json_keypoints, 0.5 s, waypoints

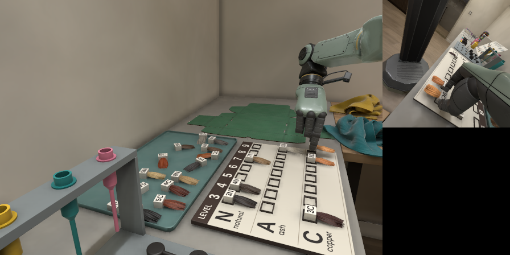R 544 -59 852, -1 -1 -100, -72 70 0, 12, tips 21 34 149, 22 75 150, 8 54 76, -14 52 67. Base. Camera -6 514 1149, 89 -32 -32, -35 -94 -3
{"arm": {"points": [544.5, -58.2, 972.0, 555.1, -69.9, 852.0, 532.4, -47.8, 852.0], "thumb": [20.7, 33.6, 148.7], "index": [21.5, 74.8, 150.5], "middle": [8.2, 53.9, 75.6], "ring": [-13.6, 51.5, 67.4]}, "base": [0.0, 0.0, 0.000]}

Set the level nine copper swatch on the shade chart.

{"arm": {"points": [545.0, -56.2, 952.0, 556.1, -68.3, 832.0, 532.9, -45.7, 832.0], "thumb": [20.5, 32.5, 148.8], "index": [21.3, 75.9, 150.5], "middle": [8.2, 53.9, 75.5], "ring": [-13.6, 50.7, 67.4]}}
